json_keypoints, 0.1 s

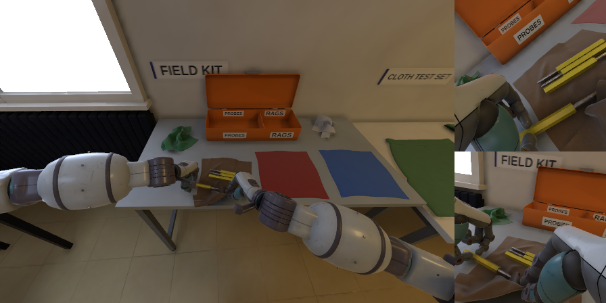R 543 -14 868, 18 44 -88, 98 1 20, 0, tips 20 48 154, 31 63 155, 6 63 154. L 611 156 826, -1 0 -100, -98 22 1, 1, tips 24 -41 133, 27 -70 136, 8 -55 79. Base. Head 0 45. Camera 196 0 1447, 71 0 -71, 0 -100 0
{"right": {"points": [521.7, -66.9, 973.1, 533.5, -13.7, 865.7, 553.1, -13.5, 869.8], "thumb": [19.8, 47.8, 154.2], "index": [30.7, 63.4, 155.1], "middle": [6.3, 62.6, 154.0]}, "left": {"points": [611.8, 156.6, 946.0, 600.7, 158.6, 826.1, 621.1, 154.1, 826.0], "thumb": [24.5, -41.5, 133.3], "index": [27.2, -70.2, 135.7], "middle": [8.5, -55.2, 79.3]}, "base": [0.0, 0.0, 0.000], "head": [0.001, 0.786]}

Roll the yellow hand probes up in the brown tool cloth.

{"right": {"points": [521.7, -66.9, 973.1, 533.4, -13.7, 865.7, 553.0, -13.5, 869.8], "thumb": [22.6, 66.2, 148.1], "index": [29.2, 50.4, 150.6], "middle": [6.5, 58.5, 151.8]}, "left": {"points": [612.7, 160.6, 946.0, 602.2, 162.5, 826.1, 621.7, 158.2, 826.0], "thumb": [25.4, -46.4, 131.3], "index": [28.1, -65.5, 133.5], "middle": [8.4, -55.3, 79.2]}, "base": [-0.1, 0.0, 0.000]}
